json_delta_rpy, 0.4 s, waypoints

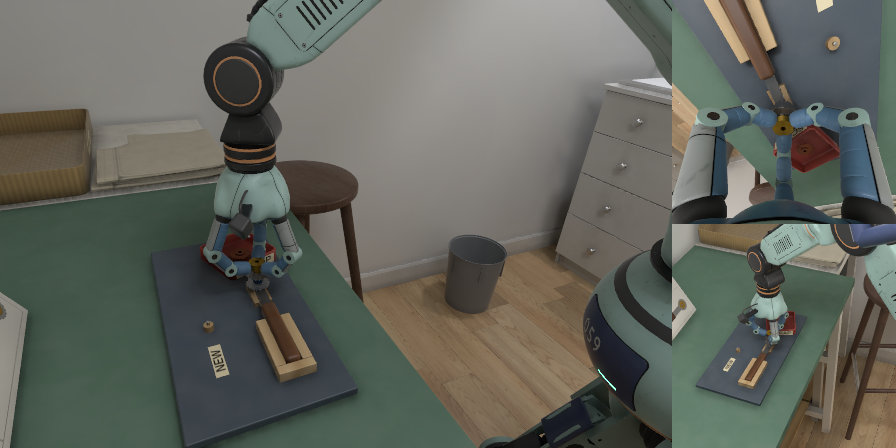R 544 -5 50, 0 0 -100, 90 -43 0, 17, tips 0 -17 132, 14 8 132, -14 8 132. Base. Camera 426 492 396, 3 -88 -48, -100 -5 4

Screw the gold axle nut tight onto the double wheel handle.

{"arm": {"position": {"x": -0.7, "y": 0.1, "z": -0.1}, "rotation": {"roll": -0.1, "pitch": 0.1, "yaw": -50.2}, "grip": 0.02, "thumb": {"thumb_x": 0.0, "thumb_y": 1.4, "thumb_z": -0.8}, "index": {"index_x": -3.3, "index_y": -1.2, "index_z": -1.5}, "middle": {"middle_x": 3.1, "middle_y": -2.5, "middle_z": -2.3}}}
